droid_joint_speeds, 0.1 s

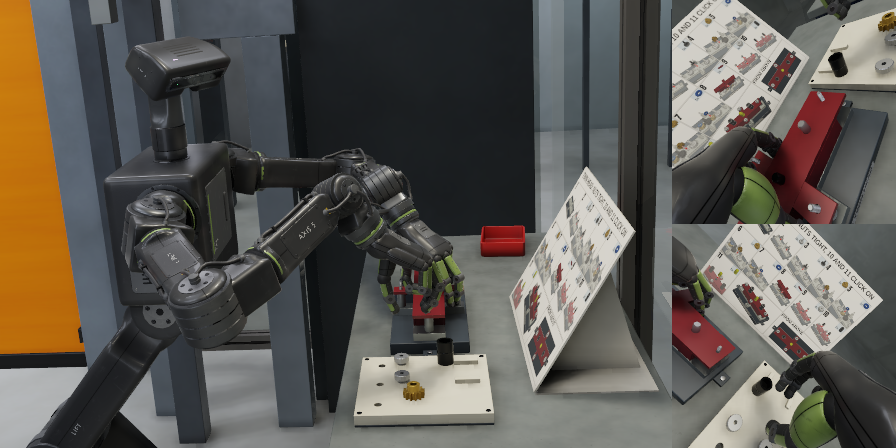R joints 76 64 -60 123 66 -81 46, 460 -236 133, 1 0 -100, 98 18 1, 34, tips 15 23 124, 24 72 125, 7 71 126, -10 41 66, -22 39 60. L joints 79 29 -79 108 55 -73 48, 486 5 60, 0 0 -100, -84 54 0, 91, tips 15 6 124, 24 -100 126, 7 -100 125, -10 -40 66, -21 -39 59. Torso joints 391. Base. Camera 525 -1689 703, -12 95 -28, 99 10 -7

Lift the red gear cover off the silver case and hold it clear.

[0.00, 0.00, 0.00, 0.00, 0.00, 0.00, 0.00, 0.66, 0.000, 0.000, 0.000, 0.000, 0.000, 0.000, 0.000, 0.000, 0.000, 0.000, 0.000, 0.000, 0.000, 0.000, 0.000, 0.00, 0.00, 0.00, 0.00, 0.00, 0.00, 0.00, 0.05, 0.000, 0.000, 0.000, 0.000, 0.000, 0.000, 0.000, 0.000, 0.000, 0.000, 0.000, 0.000, 0.000, 0.000, 0.000, 0.000, 0.000, 0.000, 0.00]
